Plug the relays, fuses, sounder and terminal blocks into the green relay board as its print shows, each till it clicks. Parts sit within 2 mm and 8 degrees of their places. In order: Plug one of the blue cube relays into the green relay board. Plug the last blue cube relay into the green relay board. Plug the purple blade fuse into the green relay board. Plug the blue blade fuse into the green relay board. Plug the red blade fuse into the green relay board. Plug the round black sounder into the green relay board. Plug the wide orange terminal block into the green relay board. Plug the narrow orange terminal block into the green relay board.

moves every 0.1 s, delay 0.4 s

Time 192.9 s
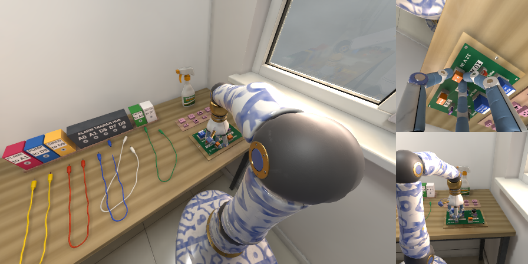C546 R522619350503600500442502582019t500471645i509507646m491507645e529531273

Rt500504500
Rt500504500
R500499501t500498500i503502500m497502500
R500494500t500492500i508505500m491505500
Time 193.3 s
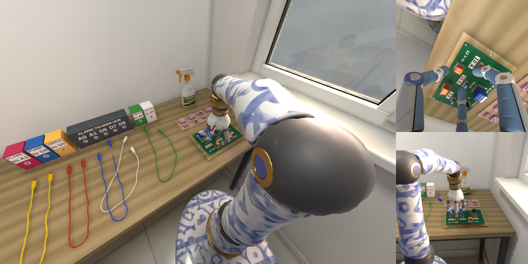C546 R522612350503600500442501582051t500464646i527516646m472516646e529531271

R500487499500501501500t500486500i513507500m487508500
R501476496500501502500t500483500i516509500m484509500
R502466493500501502500t500482500i517509500m484510500
R502462490t500482500i517510500m483510500
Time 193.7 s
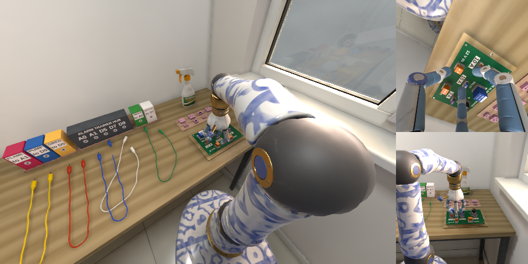C546 R522612350503600500442502582047t500468647i527516647m473515647e529531271

R502463488500501502500t500482500i517510500m483510500
R502473490t500481500i516510500m483509500
R502483493t500481499i516509499m484509499
R501492497t500485499i513507499m487507499
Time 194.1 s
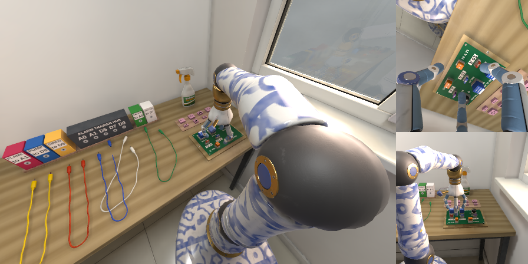C546 R522603349501600500443500582084t500450647i543525647m457525647e530531268

R500496499t500493500
Rt500497500
R500500500500501501500
hold
